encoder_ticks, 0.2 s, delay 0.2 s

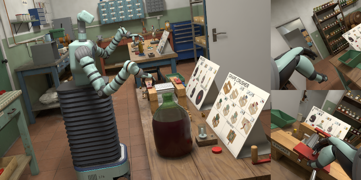R joints 23 20 36 108 82 -119 35, 478 -390 913, 8 34 -94, 100 -4 7, 33, tips 12 14 105, 20 60 106, 6 59 104. L joints 25 61 18 120 97 -85 54, 490 319 1121, 31 -40 -86, -93 8 -37, 62, tips 13 -1 104, 20 -77 105, 5 -76 105. Torso joints 246. Base. Camera 352 -2209 1409, 1 96 -27, 99 -6 -15
2305,2277,2456,3275,2979,697,2451,33,12,14,105,20,60,106,6,59,104,2330,2746,2252,3411,3148,1083,2662,62,13,-1,104,20,-77,105,5,-76,105,246,0,0,2048

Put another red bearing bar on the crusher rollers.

2306,2276,2455,3271,2977,697,2451,49,13,10,105,20,68,106,5,74,105,2332,2746,2250,3410,3148,1083,2662,62,13,-2,104,20,-77,105,5,-76,105,246,0,0,2048
